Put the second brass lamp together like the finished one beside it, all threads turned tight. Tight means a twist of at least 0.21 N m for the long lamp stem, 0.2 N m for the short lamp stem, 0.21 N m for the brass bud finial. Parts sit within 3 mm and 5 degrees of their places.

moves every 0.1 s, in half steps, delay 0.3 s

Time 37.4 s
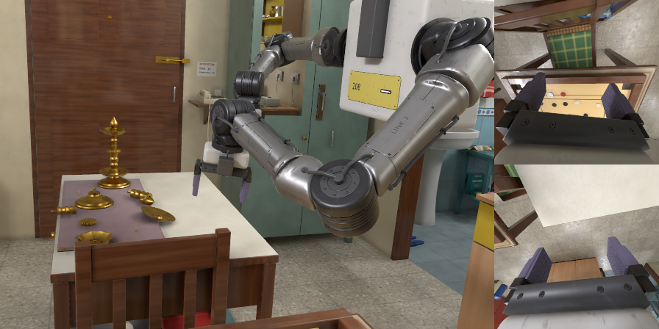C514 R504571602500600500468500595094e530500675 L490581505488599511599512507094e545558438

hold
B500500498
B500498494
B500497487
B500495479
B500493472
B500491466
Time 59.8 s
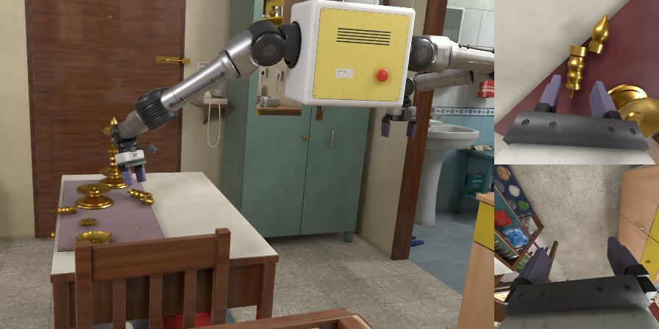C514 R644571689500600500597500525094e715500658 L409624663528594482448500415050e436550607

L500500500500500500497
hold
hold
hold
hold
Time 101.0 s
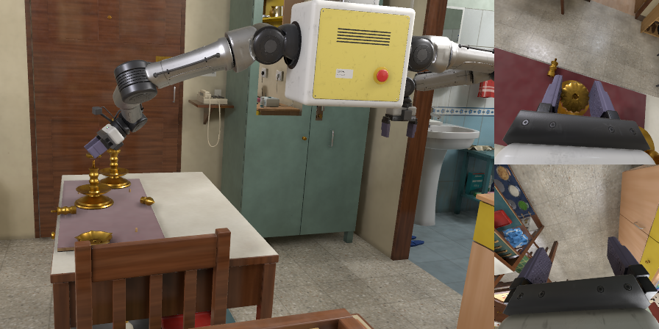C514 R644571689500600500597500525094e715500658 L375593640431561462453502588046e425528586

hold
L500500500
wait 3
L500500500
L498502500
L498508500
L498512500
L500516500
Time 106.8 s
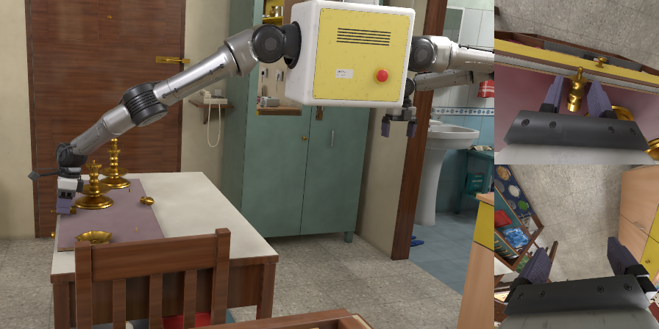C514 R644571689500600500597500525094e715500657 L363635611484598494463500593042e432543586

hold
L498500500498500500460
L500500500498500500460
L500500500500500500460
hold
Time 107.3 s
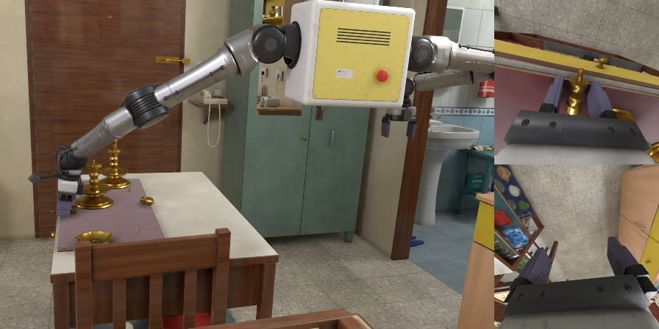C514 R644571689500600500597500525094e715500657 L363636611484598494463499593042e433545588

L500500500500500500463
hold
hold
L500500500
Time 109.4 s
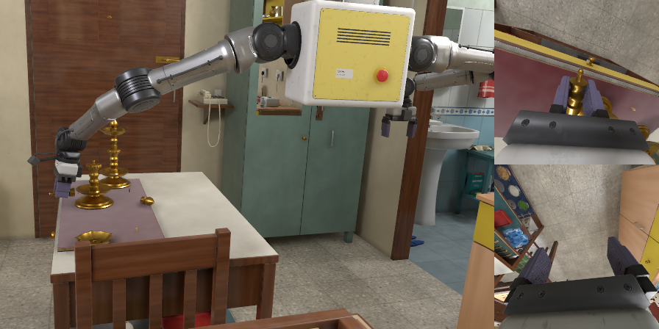C514 R644571689500600500597500525094e715500658 L360621613480598496449493585025e428532579

L459424549553408523500
L465428547557410521500
L471430545560410519500
L477436543566412514500
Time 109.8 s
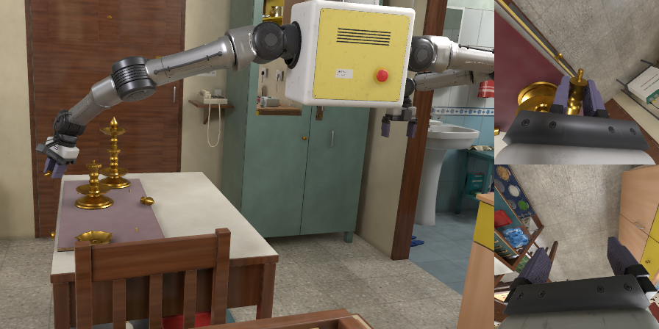C514 R644571689500600500597500525094e715500657 L351606622463593504414464537025e425524578

L479438541570416512500
L485444538574420510500e516534480
L491446536578424510500e523558477
L497452532582426508500
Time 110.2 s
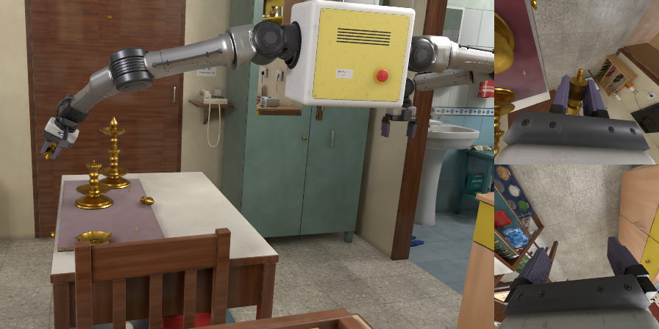C514 R644571689500600500597500525094e715500657 L344592631446583512420453463025e424519576

L499454530584430506500
L503460530588436504500
L509466528592440502500
L515472524594444500500
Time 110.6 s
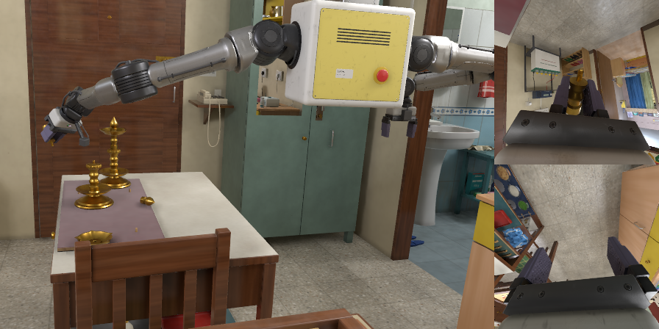C514 R644571689500600500597500525094e715500657 L342581639431570520458485411025e429529572

L519474522596448500500e575614550
L522480517598454498500e584606562
L526486515600460496500e590598576
L532492511602464496500e594590584
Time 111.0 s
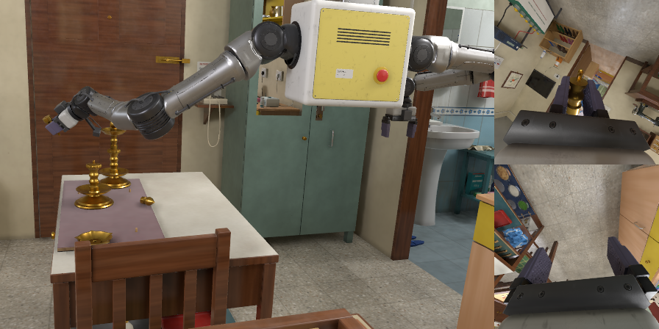C514 R644571689500600500597500525094e715500658 L344574644420554527499545411025e440552576

L536496509604468494500e596576588
L538502505604474492500e594560584
L542508501604480492500e590546574
L546516497606486489500e585538552
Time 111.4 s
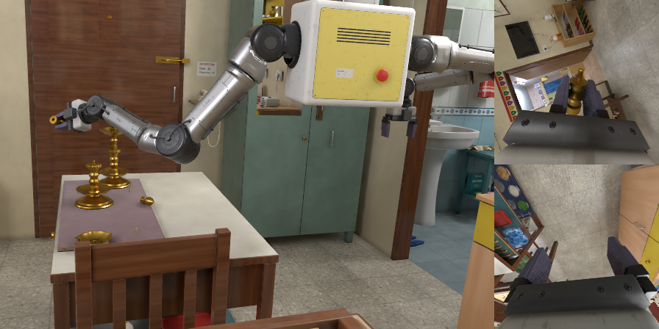C514 R644571689500600500597500525094e715500658 L349571647412534533522591464025e458572590

L552522493608492489500e577530526
L554528489606496487500e568526492
L556534485604502488500
L556540483598506488500
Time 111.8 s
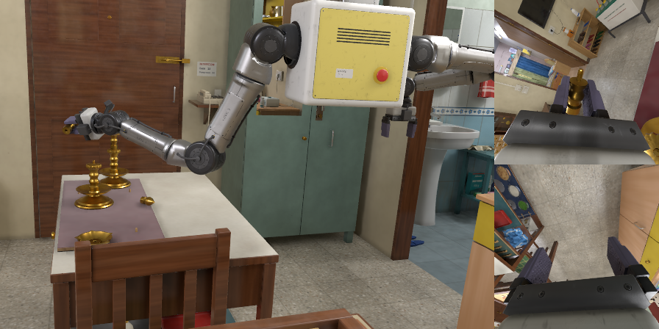C514 R644571689500600500597500525094e715500658 L358573648408513537528588539025e476583605

L552544479588508490500
L542542483568508492500
L528536487548508495500
L514524494526506497500
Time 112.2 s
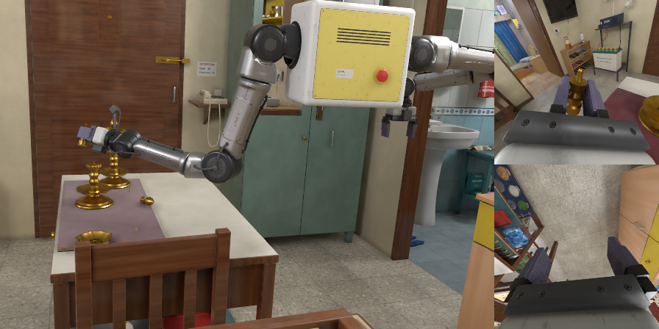C514 R644571689500600500597500525094e715500658 L369579645408492539534536587025e488587598

L504516498510502498500
L500506500502500500500
hold
hold
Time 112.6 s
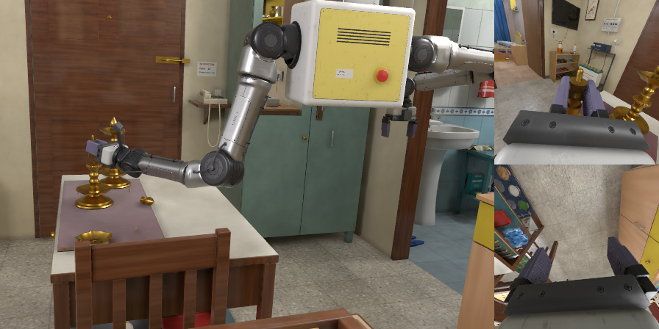C514 R644571689500600500597500525094e715500658 L376587642410482539540501592025e488586583

hold
hold
L500500502
L500502502
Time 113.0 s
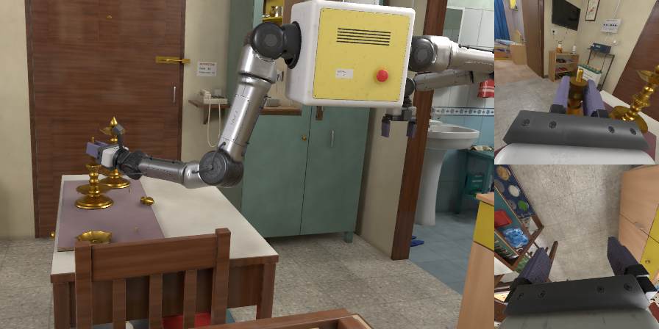C514 R644571689500600500597500525094e715500658 L376588642410481539540500592025e487586583

L500506502
L500508502
L500510500
L500510500
L500508500
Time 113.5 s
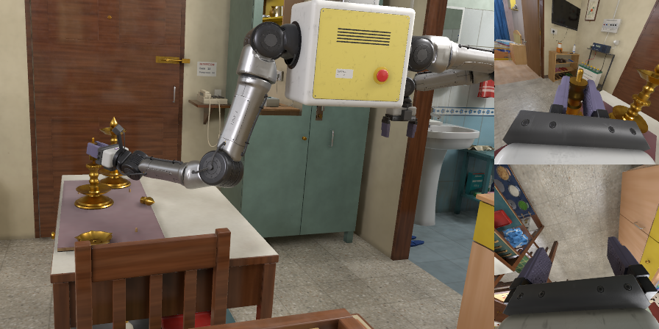C514 R644571689500600500597500525094e715500657 L376589642410481539540500592025e487586583

L500506500
hold
hold
L500502500500500500514
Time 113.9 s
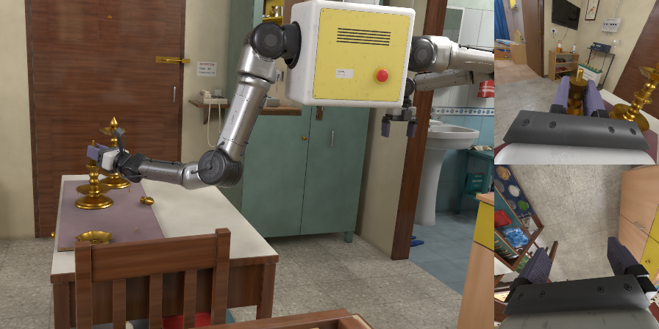C514 R644571689500600500597500525094e715500657 L376591643410482539540500592025e487585582

hold
hold
hold
hold
hold
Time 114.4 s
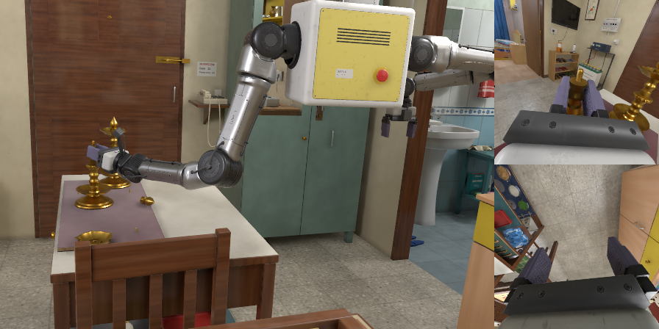C514 R644571689500600500597500525094e715500657 L376591643410481539540500592025e487585582

L498500500498500498500
L496502500492500482500
L494502502485500464500
L498506506481502454500e568520654
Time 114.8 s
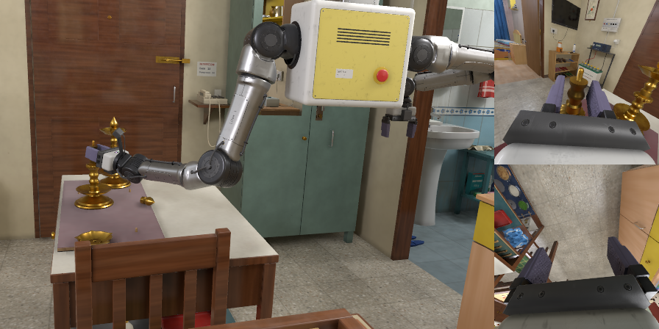C514 R644571689500600500597500525094e715500658 L376591643410482539540500592039e486585582

L500510506477504451500
L498512500475504445500
L498512498473504441500e481476612
L500512498473504439500
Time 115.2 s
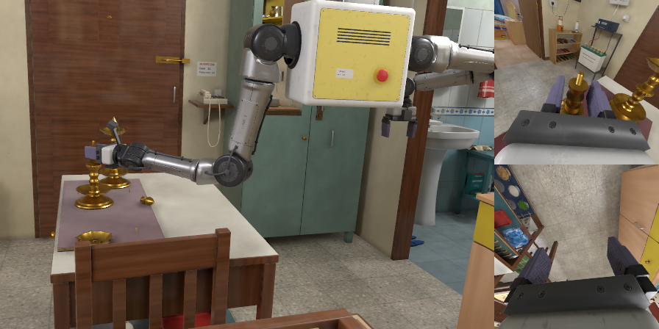C514 R644571689500600500597500525094e715500657 L376592643409508541541500591039e496589600

L500510496471502439500
L502506498471502439500
L504506498469504441500
L504506498471504443500e424468512
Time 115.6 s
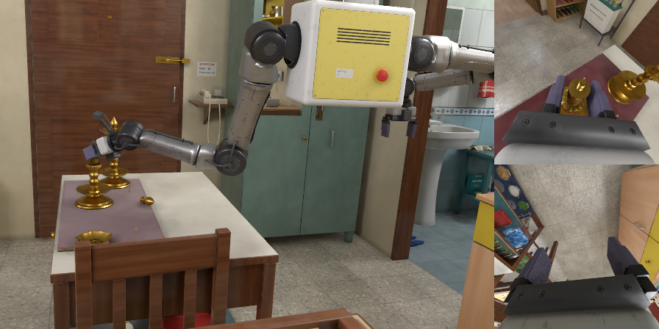C514 R644571689500600500597500525094e715500658 L376594643422551538544500590039e493585623

L504504496471504445500
L506502498473504447500
L506502498475504451500e435456524
L506502496477504455500e443448539
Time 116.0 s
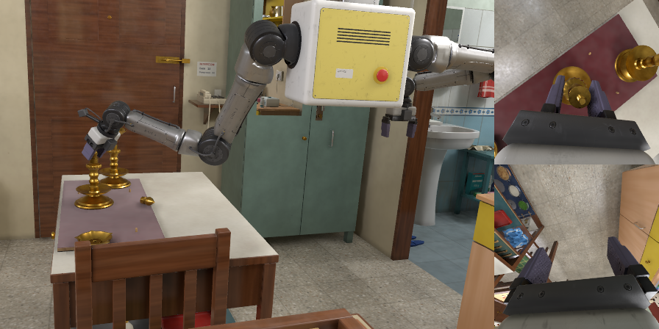C514 R644571689500600500597500525094e715500658 L376596642451584525545500589039e480578630

L506498498479504460500e451446545
L504498500481506466500e459448539
L504498498483506472482e465456531
L502500498490504482500
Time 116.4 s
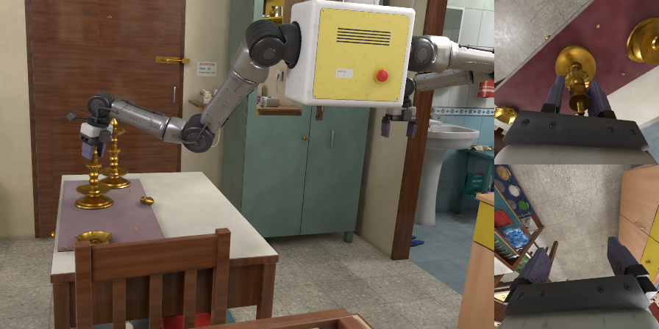C514 R644571689500600500597500525094e715500657 L377596642483598510548500588039e466570634

L500500500494502492500
hold
L502500500
hold
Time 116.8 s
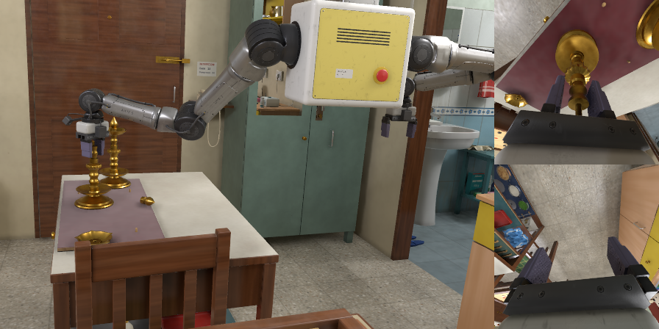C514 R644571689500600500597500525094e715500657 L378595641499600501551500586039e459561640

L498500496
hold
L498500496500498500493
L498500496500498500504
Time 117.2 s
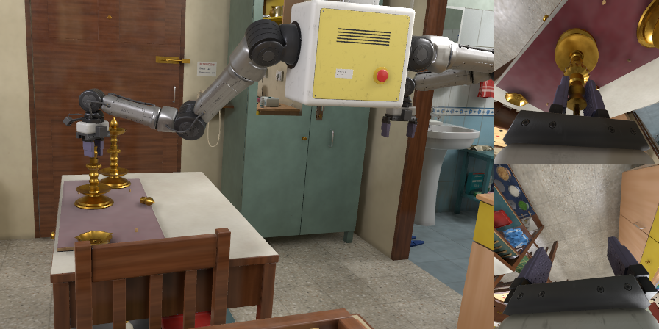C514 R644571689500600500597500525094e715500657 L378596642500600500551500586026e459561640

hold
hold
L498500496500546500500
L498500496500594500500
L498500496500618500500
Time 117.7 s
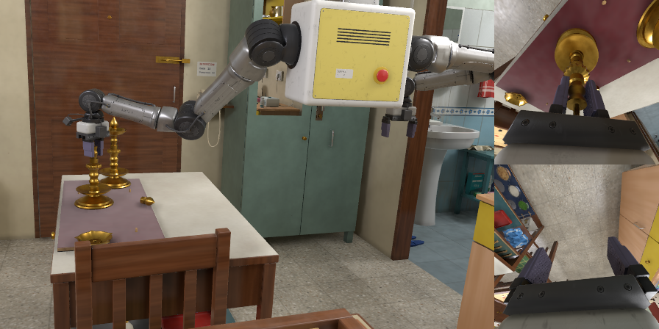C514 R644571689500600500597500525094e715500657 L378596642500600500550500586025e459560640

L498500496500620500500
L498500496500620500500
L498500496500620500500
L498500494500620500500
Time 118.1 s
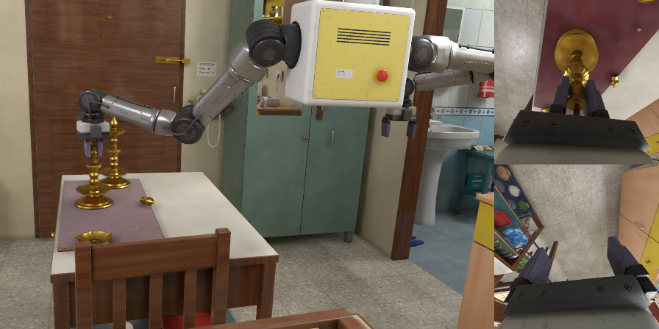C514 R644571689500600500597500525094e715500657 L378596642500600500591500542025e458563635

L496500496500620500500
L496500496500620500500
L496500496500620502500e480502436
L496500496500620502500
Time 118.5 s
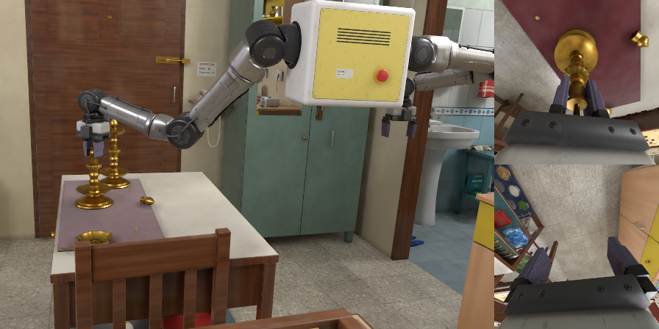C514 R644571689500600500597500525094e715500657 L378596642500600500592500460025e456566625

L496500496500620502500
L496500496500620500500
L496500496500620500500
L496500496500620502500
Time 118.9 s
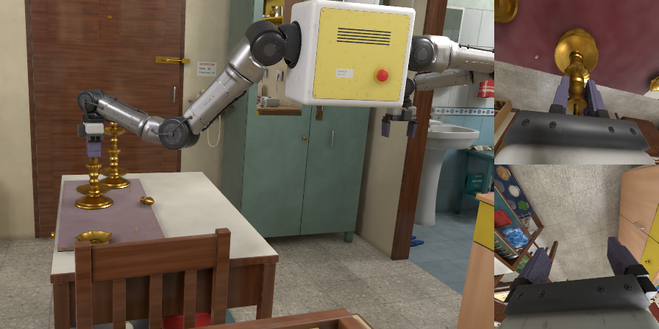C514 R644571689500600500597500525094e715500657 L378596642500600500532500405025e453567614

L496500498500620502500
L496500498500620502500
L496500498500620500500
L496500498500622500500
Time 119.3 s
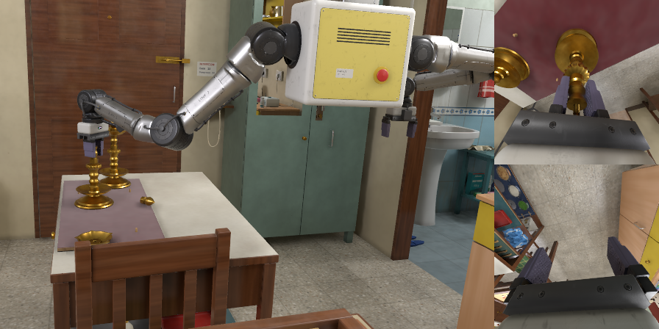C514 R644571689500600500597500525094e715500657 L378596642500600500452500413025e448565603

L496500498500622502500
L496500498500620502500
L496500498500620500500
L498500498500620500500e479472472
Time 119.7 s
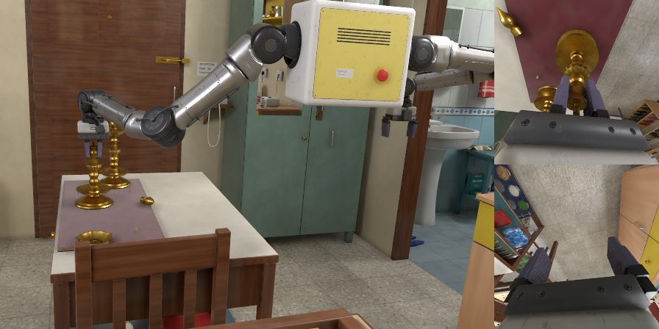C514 R644571689500600500597500525094e715500658 L378596642500600500402500478025e444560594

L498500498500620502500
L498500498500620500500
L498500498500620500500
L498500498500620502500
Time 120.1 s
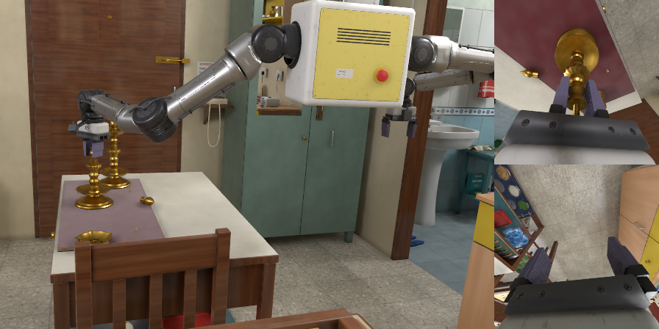C514 R644571689500600500597500525094e715500657 L378596642500600500418500557025e439554588

L498500498500620502500
L498500498500620500500e486472488
L498500498500616500500
L498500498500594500500
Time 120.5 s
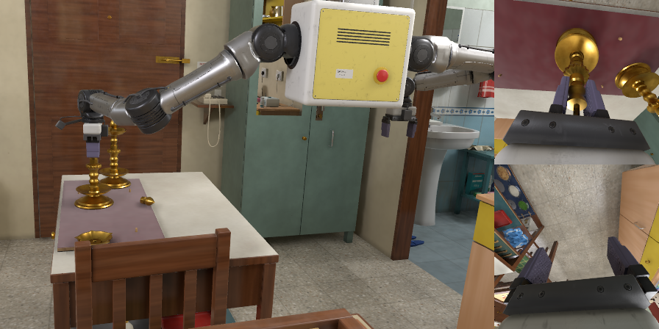C514 R644571689500600500597500525094e715500657 L378596642500600500487500599026e435547583

L498500496500566500514
L498500496500536500500
L498500496500516500500
hold
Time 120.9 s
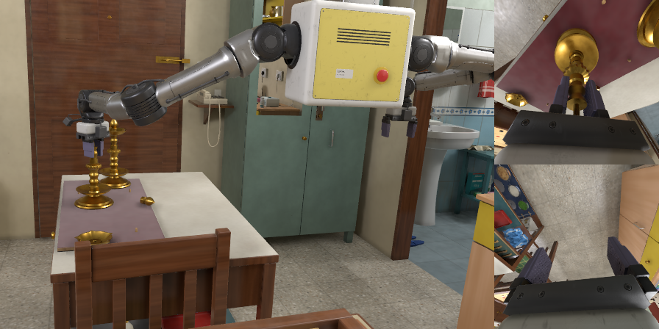C514 R644571689500600500597500525094e715500657 L378596642500600500556500583025e432542581

hold
hold
hold
hold
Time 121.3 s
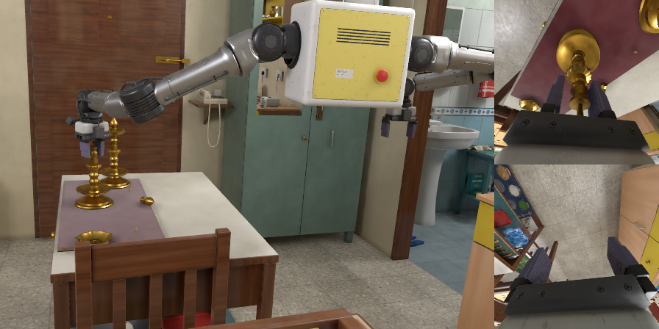C514 R644571689500600500597500525094e715500658 L377596641500600500565500576039e431540581

L502500502500454500500
L502500502500408500500
L500500500500384500500e516532512
L500500500500382500500
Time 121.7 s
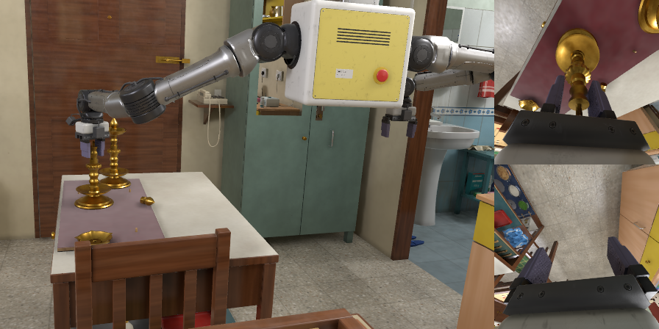C514 R644571689500600500597500525094e715500658 L378596641500600500563500577039e431540581

L500500500500380500500
L500500500500380500500
L500500500500382500500
L500500500500382500500e521534524
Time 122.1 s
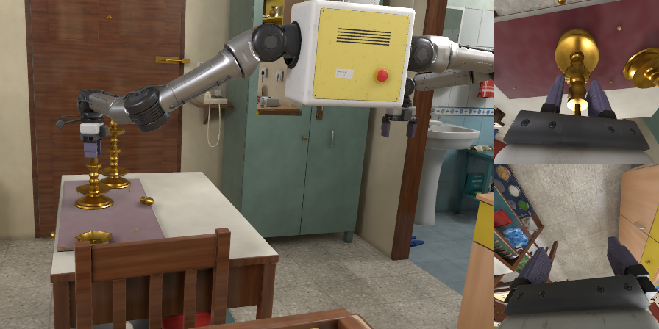C514 R644571689500600500597500525094e715500658 L378596642500600500488500599039e434546582

L500502500500382500500
L500502500500380500500
L500500500498382500500
L500500500500382498500
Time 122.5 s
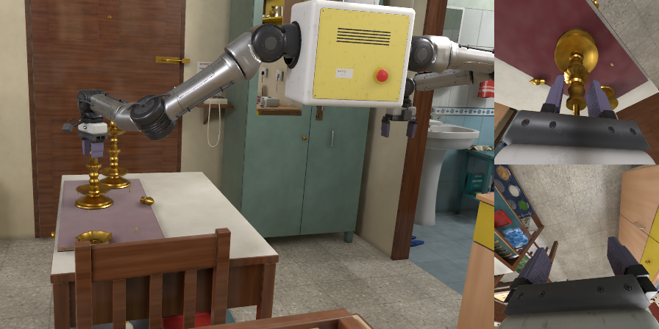C514 R644571689500600500597500525094e715500658 L378596641500600501418500557039e438552586

L500500500500382500500
L500502500500382500500e525530541
L500500502500382500500
L500500502500382498500
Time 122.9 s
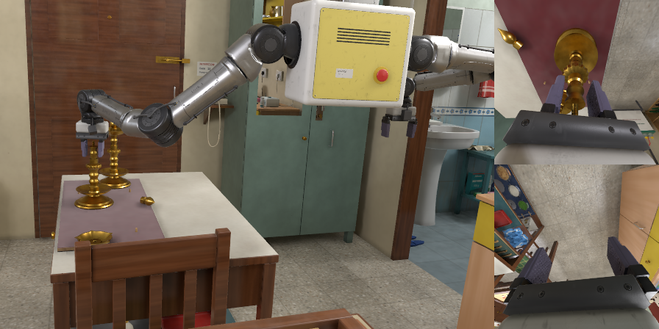C514 R644571689500600500597500525094e715500657 L378596641500600501403500478039e442558592

L500500500498382500500
L500500500498382500500
L500500500500382500500
L500500500500382500500
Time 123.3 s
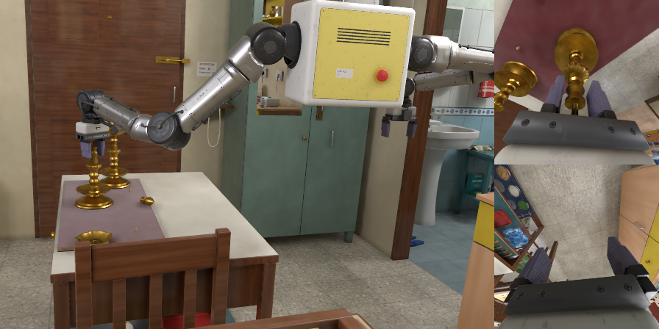C514 R644571689500600500597500525094e715500657 L378596642500600501451501413039e447563600

L500500500500382500500
L500500500500380500500
L500500500500382500500
L500500500498382500500
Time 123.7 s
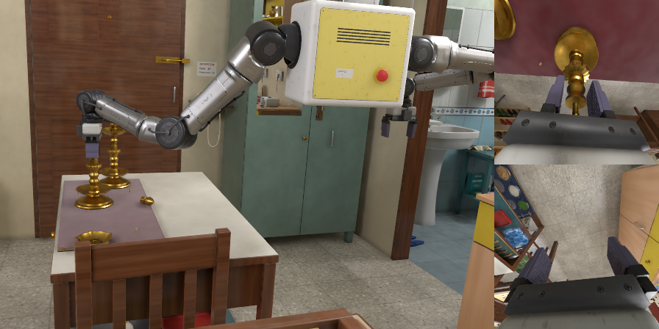C514 R644571689500600500597500525094e715500658 L378596641500600500532500405039e451566610

L500500500498382500500
L500500500500382500500
L500500500500382500500
L500500500500382500500
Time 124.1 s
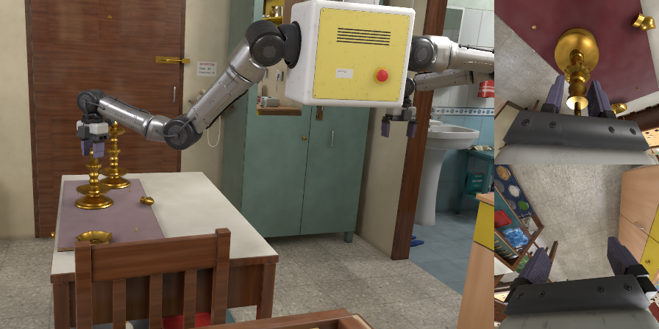C514 R644571689500600500597500525094e715500658 L378596641500600500592500460039e455567621

L500500502498382500500
L500500500498386500500
L500500500500408500500
L500500500500436500481e502490518
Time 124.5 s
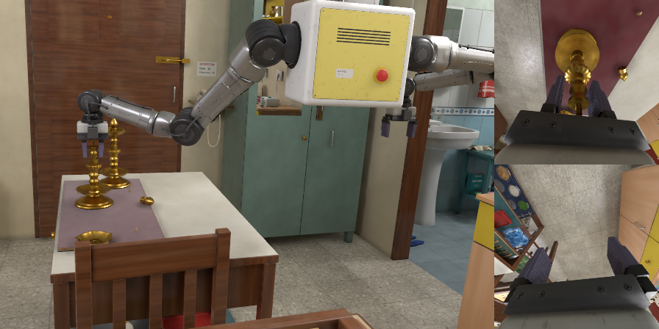C514 R644571689500600500597500525094e715500657 L378596641500600501591500542039e458564632

L500498500500466500500
hold
L500500500500498500500
hold
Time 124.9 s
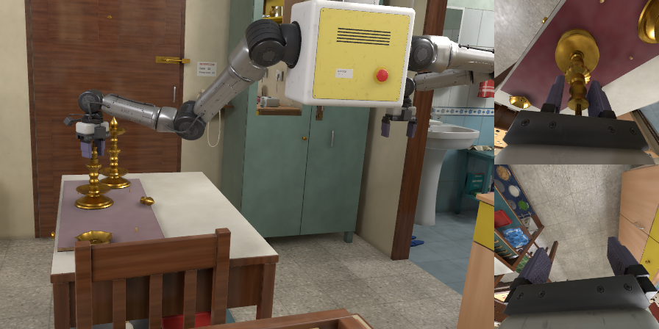C514 R644571689500600500597500525094e715500658 L378596642500600500553500585039e459561640

hold
hold
L498500496500500500493
L498500496500500500504
hold
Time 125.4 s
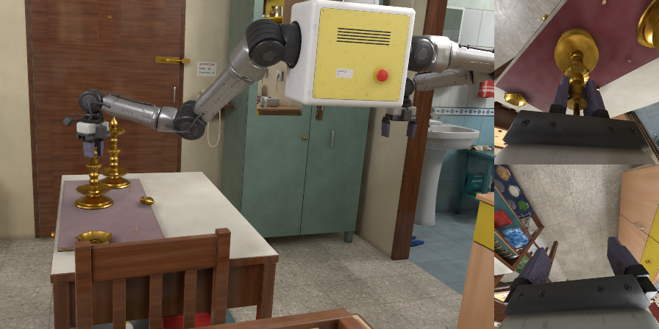C514 R644571689500600500597500525094e715500657 L378596642500600500550500586025e459560640

hold
L498500496500546500500
L498500496500594500500
L498500496500618500500
L498500496500620500500
L498500496500620502500e489520442
L498500496500622502500
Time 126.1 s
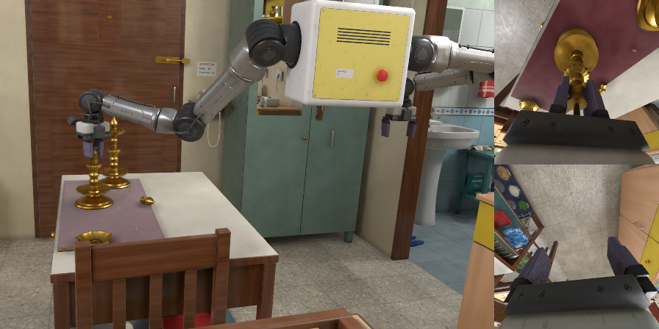C514 R644571689500600500597500525094e715500658 L378596642500600500574500568025e458562637

L496500496500622500500
L496500496500622500500
L498500496500620502500
L496500496500620502500
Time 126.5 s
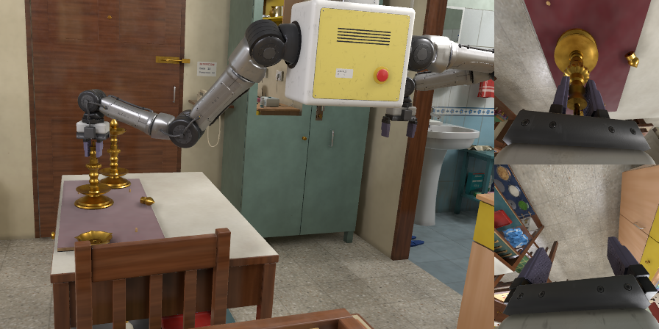C514 R644571689500600500597500525094e715500658 L378596642500600501600500491025e457566627

L496500496500622502500
L496500496500622502500
L496500496500620502500
L496500496500620502500
